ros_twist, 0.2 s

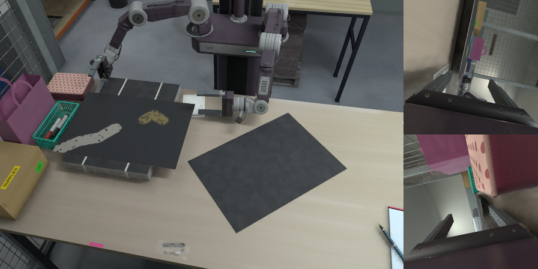R 463 -610 844, 100 5 0, 0 -1 -100, 100. L 513 -91 846, 10 -99 0, 0 0 100, 100. Camera 1551 171 1891, -63 -16 -76, -20 98 -4

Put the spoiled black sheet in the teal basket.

right_twist: {linear: {x: 0.008, y: -0.002, z: 0.002}, angular: {x: 0.00, y: 0.00, z: 0.00}}
right_gripper: {position: 0.100}
left_twist: {linear: {x: 0.001, y: -0.008, z: 0.001}, angular: {x: 0.00, y: 0.00, z: 0.00}}
left_gripper: {position: 0.100}
